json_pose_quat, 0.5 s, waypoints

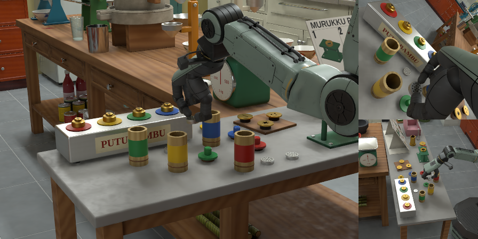R 599 -133 110, -4 -12 -99, 95 -30 0, 12, tips 23 34 129, 23 76 131, 8 54 76, -13 51 69. Camera -219 866 520, 62 -72 -30, -76 -65 -2
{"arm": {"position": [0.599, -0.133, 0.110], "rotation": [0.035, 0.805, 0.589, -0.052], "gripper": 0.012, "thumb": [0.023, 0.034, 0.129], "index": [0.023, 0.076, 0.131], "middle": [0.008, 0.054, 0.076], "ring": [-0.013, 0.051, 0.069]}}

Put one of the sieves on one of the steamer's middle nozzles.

{"arm": {"position": [0.721, -0.108, 0.120], "rotation": [0.018, 0.804, 0.594, -0.023], "gripper": 0.000, "thumb": [0.023, 0.040, 0.127], "index": [0.025, 0.069, 0.127], "ring": [-0.014, 0.051, 0.067]}}
